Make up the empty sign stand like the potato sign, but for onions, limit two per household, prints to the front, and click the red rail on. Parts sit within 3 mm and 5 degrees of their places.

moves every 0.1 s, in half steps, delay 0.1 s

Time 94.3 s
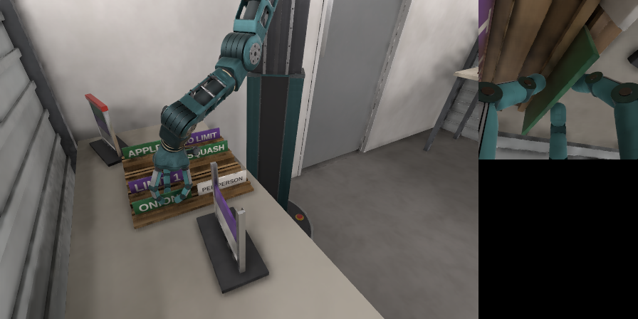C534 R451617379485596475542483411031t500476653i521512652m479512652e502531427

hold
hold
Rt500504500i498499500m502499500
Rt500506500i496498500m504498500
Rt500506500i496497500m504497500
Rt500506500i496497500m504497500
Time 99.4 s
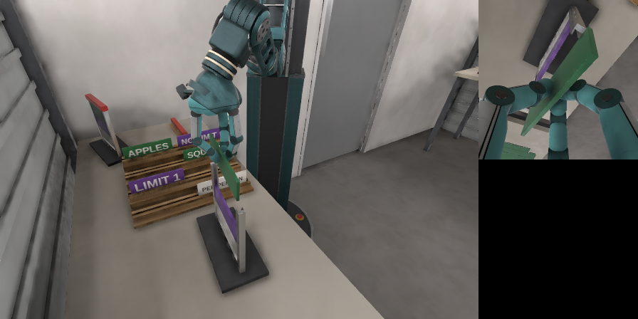C534 R493567354507599486592499538001t500486653i505503650m495503652e521536427

R503510490
R500510496497502501500
R501512498
R501510498
R503508495
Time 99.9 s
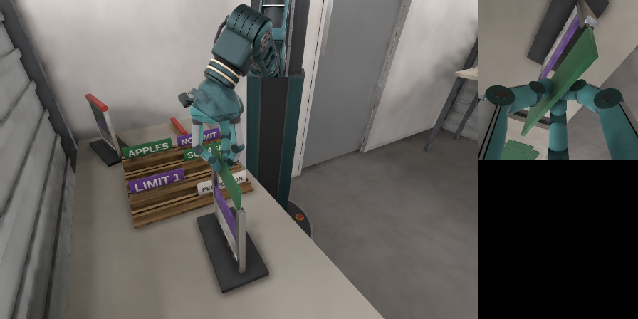C534 R494570352507598484593500537001t500486653i505503650m495503652e521537428

R503506495498500499500
R502506496496500498500
R500508500494500499500
R500512500492498498500
R499516502493498496500
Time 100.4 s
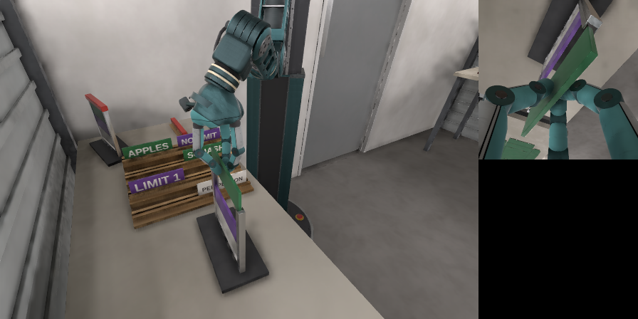C534 R494572352508598480593500538001t500486653i505503650m495503651e521538430

R499518502493500496500m523487481
R499518502
R499514502496500498500
R499510502
hold
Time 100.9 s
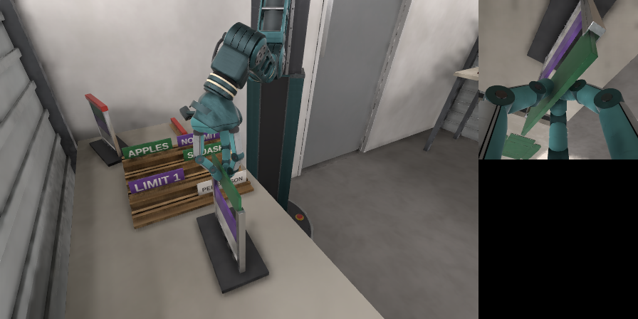C534 R493576353510597477593499538001t500486653i505503650m495503652e521539433

hold
R500500500
hold
R500502500
R500516500
R499530502502500501500
R499542502
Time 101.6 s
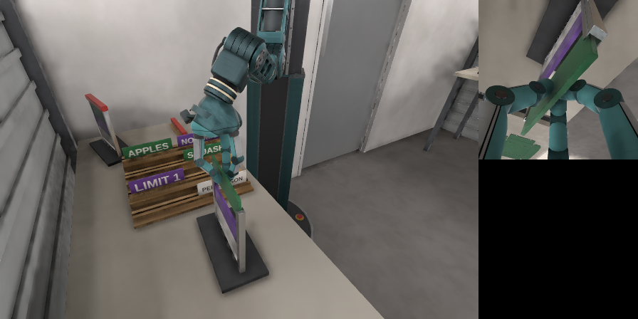C534 R493579353510597477593499538001t500486653i505503650m495503652e522540434

R500542500
R500532500
R500518500
hold
hold
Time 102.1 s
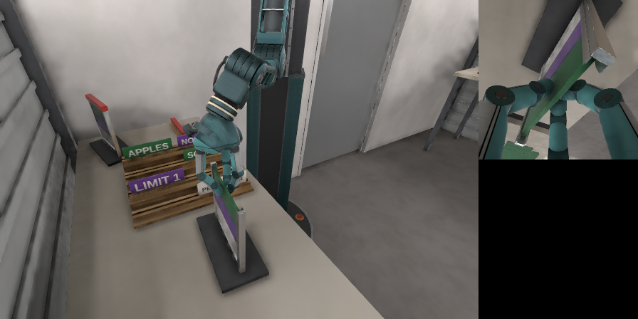C534 R493586353510597478593499538001t500486653i505503650m495503652e522540435

hold
Rt500517491i483490488m518489486
Rt500506497i494496496m507496496
Rt500499500i501500500m499500500
Rt500499500
Rt500499500i501501500m499501500
Rt500499499i502501499m499501499
Rt500495499i506504500m494504499
Rt500488499i514508501m485508500
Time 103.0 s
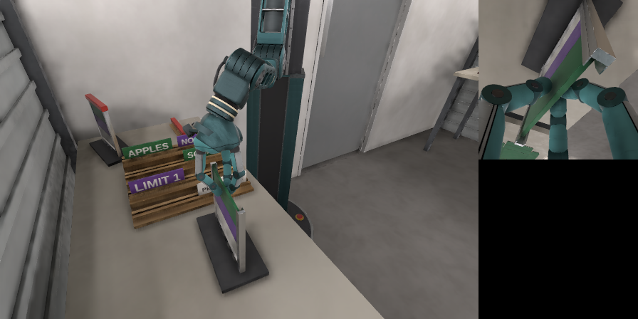C534 R494586353510597478593499538009t500482652i509505650m491505651e522540435

Rt500485500i518510502m481511500
Rt500484500i518510502m482510501
Rt500486500i515509501m485509501
Rt500492500
Rt500497500
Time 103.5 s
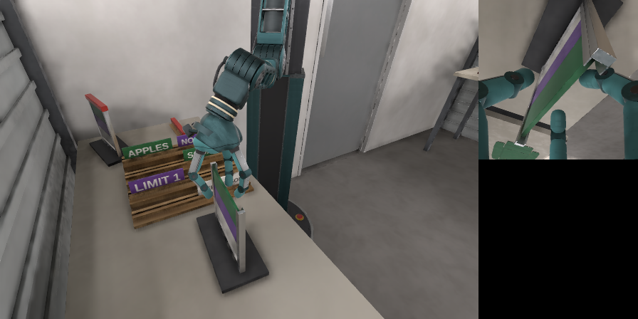C534 R493586353510597478593499538060t500460652i533519652m467519653e522540435

hold
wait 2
R500496500
R500486500
R500474500
R497456505498504499500
